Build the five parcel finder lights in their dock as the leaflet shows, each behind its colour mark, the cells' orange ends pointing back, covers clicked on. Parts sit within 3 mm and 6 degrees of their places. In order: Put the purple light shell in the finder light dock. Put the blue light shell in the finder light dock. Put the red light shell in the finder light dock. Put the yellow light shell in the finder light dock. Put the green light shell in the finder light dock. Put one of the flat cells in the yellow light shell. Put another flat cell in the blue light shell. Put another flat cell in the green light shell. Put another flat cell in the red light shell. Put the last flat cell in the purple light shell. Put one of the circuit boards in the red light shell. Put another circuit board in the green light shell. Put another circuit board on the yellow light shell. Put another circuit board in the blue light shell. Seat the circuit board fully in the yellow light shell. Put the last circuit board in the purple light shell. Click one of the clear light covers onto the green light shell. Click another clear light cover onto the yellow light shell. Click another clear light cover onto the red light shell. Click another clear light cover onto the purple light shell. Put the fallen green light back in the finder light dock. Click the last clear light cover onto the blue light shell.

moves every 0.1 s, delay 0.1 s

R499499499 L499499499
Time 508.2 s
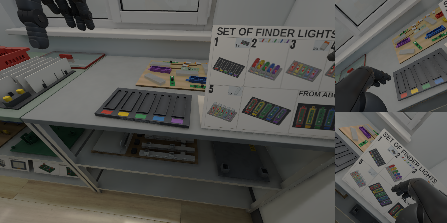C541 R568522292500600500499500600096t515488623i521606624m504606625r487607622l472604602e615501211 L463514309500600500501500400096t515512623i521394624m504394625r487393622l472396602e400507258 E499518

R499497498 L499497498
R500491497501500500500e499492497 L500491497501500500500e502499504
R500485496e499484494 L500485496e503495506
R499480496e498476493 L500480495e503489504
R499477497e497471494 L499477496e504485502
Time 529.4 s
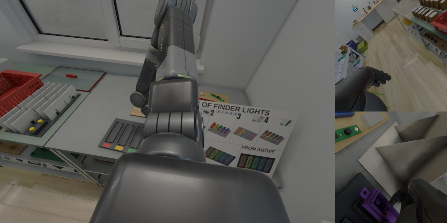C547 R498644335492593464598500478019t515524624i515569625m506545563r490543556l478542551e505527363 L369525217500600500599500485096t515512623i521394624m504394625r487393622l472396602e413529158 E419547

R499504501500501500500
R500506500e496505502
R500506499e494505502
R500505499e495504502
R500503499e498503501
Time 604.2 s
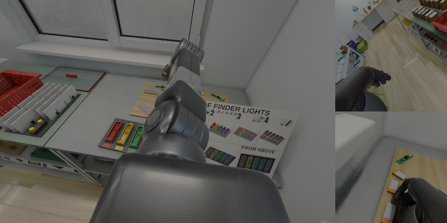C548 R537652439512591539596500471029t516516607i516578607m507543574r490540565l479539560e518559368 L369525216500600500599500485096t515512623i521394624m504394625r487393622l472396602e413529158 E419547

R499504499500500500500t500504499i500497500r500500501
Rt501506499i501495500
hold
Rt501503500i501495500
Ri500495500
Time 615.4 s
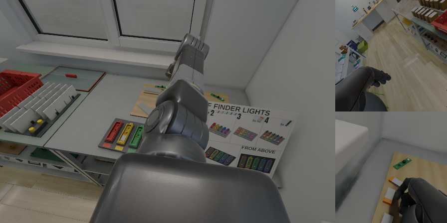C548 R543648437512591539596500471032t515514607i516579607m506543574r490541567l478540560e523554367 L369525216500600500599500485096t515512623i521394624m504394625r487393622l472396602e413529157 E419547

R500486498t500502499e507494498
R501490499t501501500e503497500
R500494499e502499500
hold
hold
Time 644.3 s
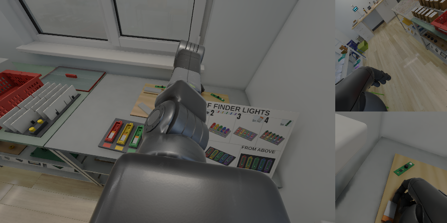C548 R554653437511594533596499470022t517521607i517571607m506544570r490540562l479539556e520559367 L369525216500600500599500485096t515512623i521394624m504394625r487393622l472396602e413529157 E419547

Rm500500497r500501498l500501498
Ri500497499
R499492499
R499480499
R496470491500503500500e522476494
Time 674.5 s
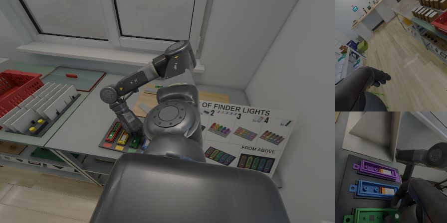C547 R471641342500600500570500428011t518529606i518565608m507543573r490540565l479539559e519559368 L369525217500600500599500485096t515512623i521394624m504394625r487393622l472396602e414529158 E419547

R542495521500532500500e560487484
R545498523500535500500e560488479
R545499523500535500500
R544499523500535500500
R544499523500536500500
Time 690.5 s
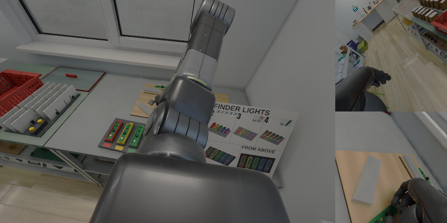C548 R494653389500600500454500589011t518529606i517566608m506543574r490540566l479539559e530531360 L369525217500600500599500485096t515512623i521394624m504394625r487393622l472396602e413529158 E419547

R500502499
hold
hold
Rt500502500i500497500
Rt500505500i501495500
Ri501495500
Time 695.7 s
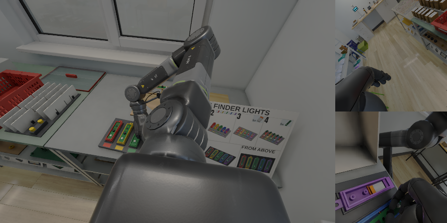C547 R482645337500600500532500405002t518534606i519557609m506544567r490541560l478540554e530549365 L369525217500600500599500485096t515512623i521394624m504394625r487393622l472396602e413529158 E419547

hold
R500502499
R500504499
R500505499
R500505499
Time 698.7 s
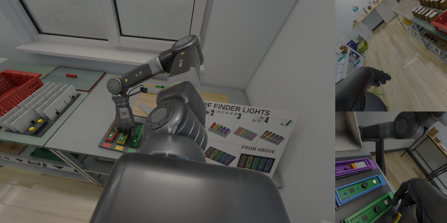C548 R457640342499600499530499405011t518529607i518565608m506543574r490540566l478539559e515559368 L369525217500600500599500485096t515512623i521394624m504394625r487393622l472396602e414529158 E419547

R484507502
R493506501501500501500
hold
hold
hold
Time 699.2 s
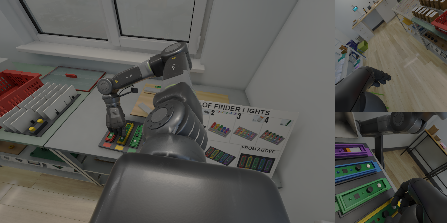C547 R452642343499600499531500405011t518529607i518565608m506543574r490540566l478539559e510562369 L369525217500600500599500485096t515512623i521394624m504394625r487393622l472396602e414529158 E419547

R501500499500500499500
R502502498
R501505498500500499500
R501507499
R501507499
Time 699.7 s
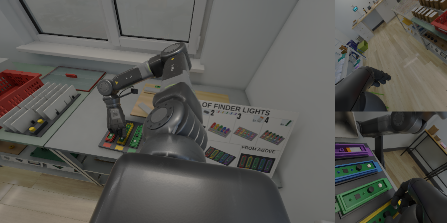C547 R452644343500600499531499405011t518529607i518565608m506543574r490540566l478539559e509563369 L369525217500600500599500485096t515512623i521394624m504394625r487393622l472396602e414529158 E419547

R501506499
R500505499
R500503499
hold
hold
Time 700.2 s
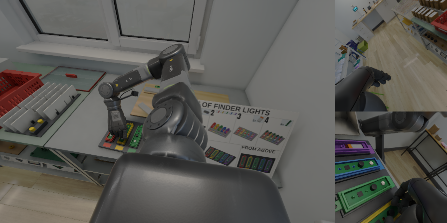C547 R453647343500600499531499405011t518529607i518565608m506543574r490540566l478539559e509564369 L369525217500600500599500485096t515512623i521394624m504394625r487393622l472396602e414529158 E419547

Rt500503500i500497500
Rt500505500i500495500
Ri500495500
Rt500503500i501495500
Rt500502500i501495500
Rt500502500i501495500
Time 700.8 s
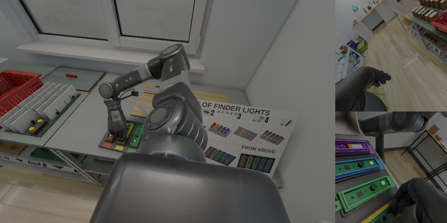C547 R453647343500600499531499405002t518534607i519558608m506543574r490540566l478539559e509564369 L369525217500600500599500485096t515512623i521394624m504394625r487393622l472396602e414529158 E419547

Rt500499499i500499499
Rt500501498i500498498m500500499r500500499
Rt500503497i500496497m500500497r500500497l501500497
Ri500497498
Rt501504498i501495498m500500497r500500497
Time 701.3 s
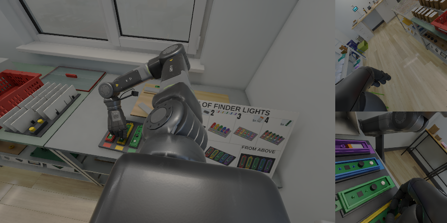C547 R453647343500600499531499405002t518534606i518557608m506543572r490540563l479539557e509564369 L369525217500600500599500485096t515512623i521394624m504394625r487393622l472396602e414529158 E419547

Rt500502499i500496499m500500497r500500497l501501498
Rt500501500i501497499m500500497l500501498
Rt500501499m500500497r500501498
R500498499
R500497499
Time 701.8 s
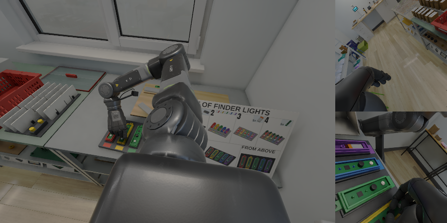C547 R452646342500600499531499405002t518534606i519557608m507543567r490541560l479540554e509564369 L369525217500600500599500485096t515512623i521394624m504394625r487393622l472396602e414529158 E419547

R500495500
R500494501
R500494502501499500500
hold
R501498500
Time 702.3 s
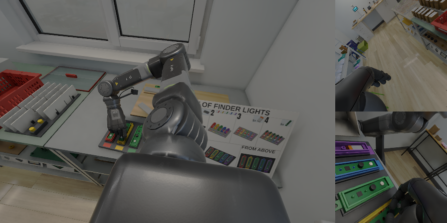C547 R452645343500600500532500405002t518534606i519557608m507543567r490541560l479540554e509563369 L369525217500600500599500485096t515512623i521394624m504394625r487393622l472396602e414529158 E419547

hold
hold
R501500499500502500500
R501501500500503501500
R501503500
R501505499
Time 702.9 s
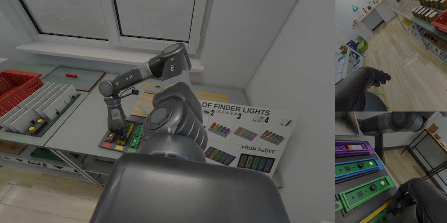C547 R453646344499600500529500404002t518534606i519557608m507543567r490541560l479540554e510563369 L369525217500600500599500485096t515512623i521394624m504394625r487393622l472396602e414529158 E419547

R500505499
R500504499
R500502499
R501501499
hold
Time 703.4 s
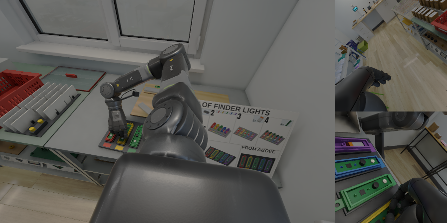C547 R453648344499600500529500404002t518534606i519557608m507543567r490541560l479540554e509564369 L369525217500600500599500485096t515512623i521394624m504394625r487393622l472396602e414529158 E419547

hold
R500499499
hold
hold
Rt500501500i500498499
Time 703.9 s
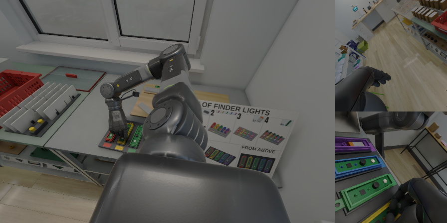C547 R453648344499600500529500404002t518534606i519557608m507543567r490541560l479540554e509564369 L369525217500600500599500485096t515512623i521394624m504394625r487393622l472396602e414529158 E419547

Rt501500500i500500501
Rt500499500i500501500
Rt500498500i500502500
Rt500497501i500503500
Rt500497500i500504500
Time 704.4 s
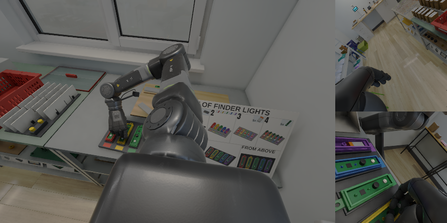C547 R453648344499600500529500404005t518532607i519559608m507543567r490541560l479540554e509564369 L369525217500600500599500485096t515512623i521394624m504394625r487393622l472396602e414529158 E419547

Ri500504500
hold
hold
hold
R500492499t500499500i499503500m500500503r500500502l500500502
R500479499m500500505r500500503l500500503
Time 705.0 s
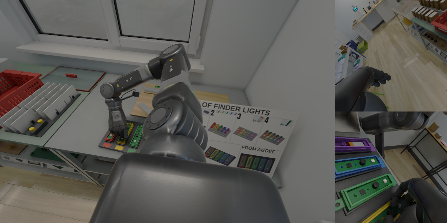C547 R453648344499600500529500404009t518530606i519563608m507543567r490541560l479540554e509564369 L369525217500600500599500485096t515512623i521394624m504394625r487393622l472396602e414529158 E419547

R505474510501494500500t499499500m500500505r500501503
R513480528501483500500m500500504r500500502
R520490545500472500500r500500502l500500502
R523496555500467499500
R524499558500465499500r500500502
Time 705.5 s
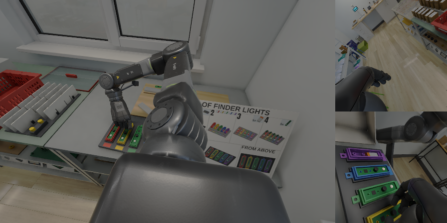C547 R458639357499600500554501416011t517529606i518565608m507543574r490541564l478540558e511562369 L369525217500600500599500485096t515512623i521394624m504394625r487393622l472396602e414529158 E419547

R525499558501464499500r500499501l501499501
R525499558501463499500m500500501
R525499559501463500500
R526499559501464500500
R526499560501463499500
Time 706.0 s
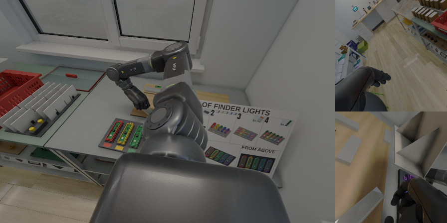C547 R472639390499600499595501470011t517529606i518565608m507543574r490540566l479539560e512561369 L369525217500600500599500485096t515512623i521394624m504394625r487393622l472396602e414529158 E419547

R526499560502463499500
R526499560502463500500
R526499559501464500500
R526499560501463500500
R525499559501463500500e513494499
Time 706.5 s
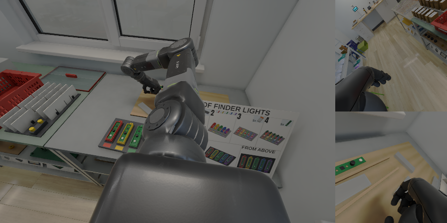C548 R484639418500600498596501527011t517529606i518565608m507543575r490540566l479539560e517557368 L369525216500600500599500485096t515512623i521394624m504394625r487393622l472396602e414529158 E419547

R526500560502463500500e512496499
R523504555502466500500
R520511547502471500500
R514518533501479500500
R507520518501488500500
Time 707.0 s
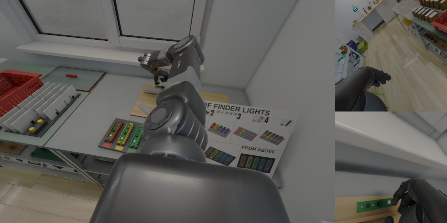C548 R495643445500600499566501575011t517529606i518565608m507543575r490540566l479539560e517558368 L369525216500600500599500485096t515512623i521394624m504394625r487393622l472396602e413529157 E419547

R503516507
R501508501
hold
hold
hold
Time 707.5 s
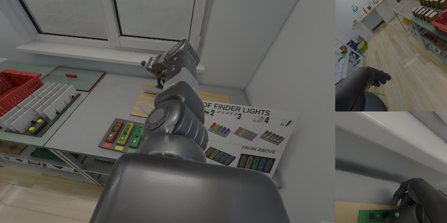C548 R497649448500600499561500579011t517529606i518565608m507543575r490540566l479539560e515560368 L369525216500600500599500485096t515512623i521394624m504394625r487393622l472396602e413529157 E419547

R500503499501499501500
R499508499
R499509499
R500507499
R501504499
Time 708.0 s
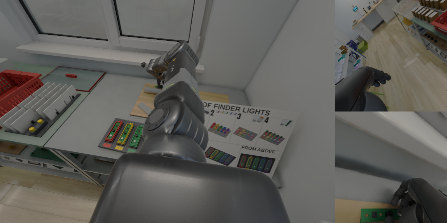C548 R496652448499600500560500580011t517529606i518565608m507543575r490540566l479539560e514562368 L369525216500600500599500485096t515512623i521394624m504394625r487393622l472396602e413529157 E419547

R500503499
hold
hold
hold
Rt500505500i500495500
hold
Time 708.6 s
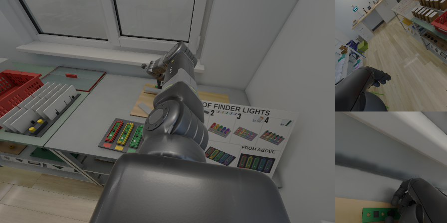C548 R496653448500600500560500580010t517529606i518564608m507543575r490540566l479539560e513563368 L369525216500600500599500485096t515512623i521394624m504394625r487393622l472396602e413529157 E419547

Ri500495500
Ri500495500
Rt500501500i500495500
Rt500502500i501495500
Rt500499500i500499499
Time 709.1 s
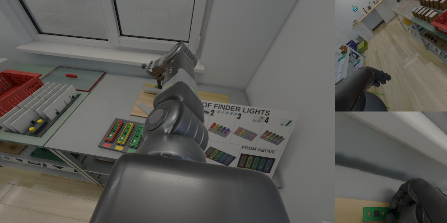C548 R496653448500600500560500580002t517534607i518557609m507543575r490540566l479539560e513563368 L369525216500600500599500485096t515512623i521394624m504394625r487393622l472396602e413529157 E419547

Rt501501499i501497498m500500498r500500498l500500498
Rm500500497r500500497
Rt501504498i501496498m500500497l500500497
Rm500500497r500500497
Rm500500497r500500497l501501498
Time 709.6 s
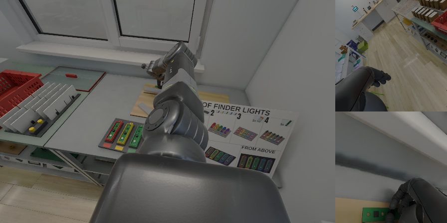C548 R496653448500600500560500580002t518534606i519557608m507543571r491540562l479539556e513563368 L369525216500600500599500485096t515512623i521394624m504394625r487393622l472396602e413529157 E419547

Rt500502499i500497499m500500497l500501498
R500496498r499501499
R500485498
R500473496500502500500
R501467481500508500500
